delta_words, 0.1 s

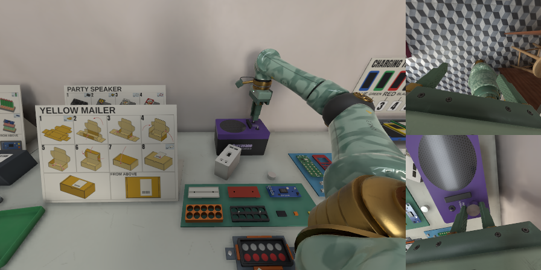R 224 294 585, -1 100 0, -2 0 100, 27. L -424 302 -339, 0 100 1, 20 -1 98, 110. Base. Head -44 34. Camera 1260, 0 56 83, 100 0 0

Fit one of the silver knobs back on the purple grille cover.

R right 2 down 5 tipaway 0 close 27 L right 0 B500500500
